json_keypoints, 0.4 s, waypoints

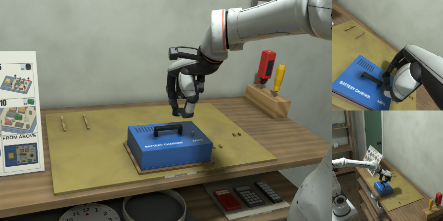R 540 -97 945, 2 0 -100, 98 -18 2, 6, tips 25 47 154, 25 84 156, 9 64 89, -14 60 80, -31 60 72. Base. Camera -108 389 1310, 75 -52 -41, -53 -84 9
{"arm": {"points": [537.9, -97.8, 1065.3, 527.2, -95.1, 945.1, 553.0, -99.7, 945.5], "thumb": [24.5, 46.6, 154.0], "index": [25.3, 84.0, 156.5], "middle": [8.9, 64.1, 89.3], "ring": [-14.1, 60.1, 79.7], "little": [-31.2, 59.7, 72.2]}, "base": [0.0, 0.0, 0.000]}

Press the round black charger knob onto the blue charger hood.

{"arm": {"points": [502.4, -131.4, 1038.4, 492.7, -129.9, 918.3, 512.4, -133.5, 918.4], "thumb": [25.3, 53.8, 151.2], "index": [26.4, 76.2, 153.0], "middle": [8.9, 63.5, 89.6], "ring": [-14.3, 60.4, 79.3], "little": [-30.6, 59.7, 72.3]}}
